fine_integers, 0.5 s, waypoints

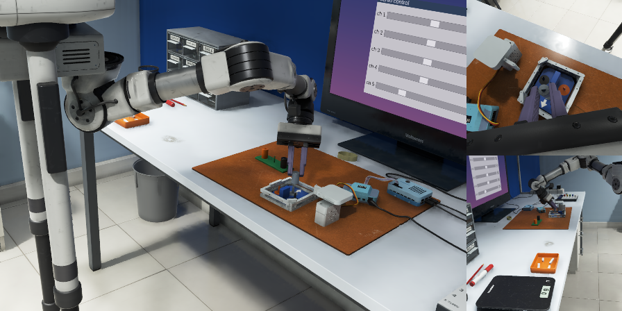R 698 -155 820, -38 -54 -76, -82 57 0, 18. Base. Camera -45 -1137 1384, 45 80 -40, 88 -47 5
69784,-15462,81995,11406,-21963,4269,1785,0,0,0

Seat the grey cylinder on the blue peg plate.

69611,-15425,81387,11441,-21960,4251,0,-4,-6,1
